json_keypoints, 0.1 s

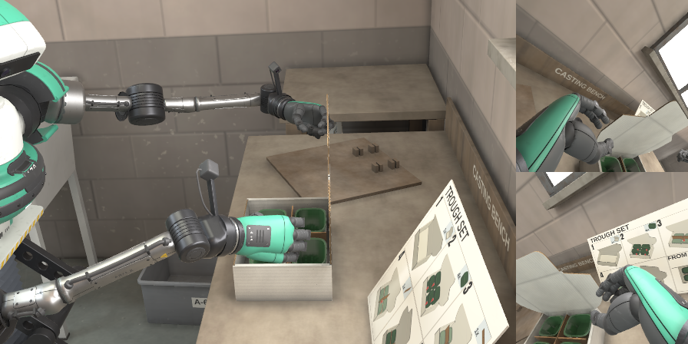R 656 -186 237, 14 87 -47, 99 -16 0, 24, tips 15 27 124, 21 66 126, 4 66 125, -12 67 122, -28 69 109. L 699 322 214, 7 -99 -13, -100 -7 1, 24, tips 15 -27 124, 24 -66 125, 6 -66 125, -10 -40 66, -21 -39 60. Base. Camera 741 -1213 832, -11 90 -43, 99 9 -6
{"right": {"points": [639.7, -290.7, 293.2, 634.6, -182.4, 237.2, 678.3, -189.4, 237.1], "thumb": [15.0, 27.1, 124.5], "index": [21.0, 66.3, 125.5], "middle": [4.1, 66.4, 125.5], "ring": [-12.4, 67.0, 121.7], "little": [-27.6, 69.2, 109.3]}, "left": {"points": [691.0, 440.3, 230.2, 677.3, 320.1, 214.2, 721.2, 323.2, 213.9], "thumb": [15.2, -26.9, 123.9], "index": [24.0, -66.0, 125.3], "middle": [5.8, -65.9, 125.1], "ring": [-9.7, -40.2, 66.0], "little": [-21.0, -39.1, 59.5]}, "base": [0.0, 0.0, 0.000]}

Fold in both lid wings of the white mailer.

{"right": {"points": [672.3, -283.4, 286.1, 673.2, -175.1, 229.9, 716.5, -184.4, 230.0], "thumb": [15.1, 26.9, 124.5], "index": [20.9, 65.9, 125.7], "little": [-27.6, 69.1, 109.3]}, "left": {"points": [696.3, 433.7, 223.7, 690.5, 312.9, 207.6, 734.4, 318.9, 207.3], "thumb": [15.3, -26.8, 123.9], "index": [24.1, -65.9, 125.3], "middle": [5.8, -66.0, 125.5], "ring": [-9.7, -40.2, 66.2], "little": [-21.6, -39.1, 59.0]}}
